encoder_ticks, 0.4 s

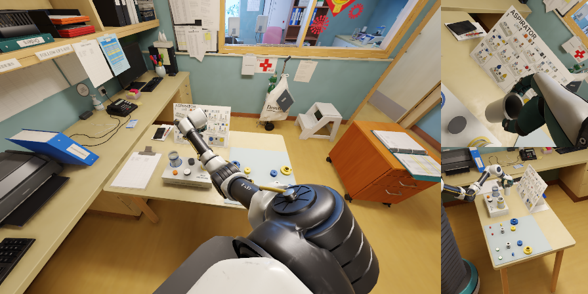R joints 40 14 65 -7 -73 29, 619 -410 992, -1 0 -100, 82 -58 0, 47, tips 15 12 124, 23 74 125, 6 74 125, -10 42 56, -22 42 51. Torso joints 457. Base. Head -43 45. Camera 52 -60 1561, 52 -48 -71, -68 -73 0
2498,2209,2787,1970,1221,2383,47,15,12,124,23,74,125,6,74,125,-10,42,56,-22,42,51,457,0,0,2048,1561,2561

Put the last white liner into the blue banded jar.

2568,2077,2731,1836,1197,2432,32,15,24,123,23,69,124,6,67,123,-10,42,56,-21,42,51,457,0,0,2048,1561,2561
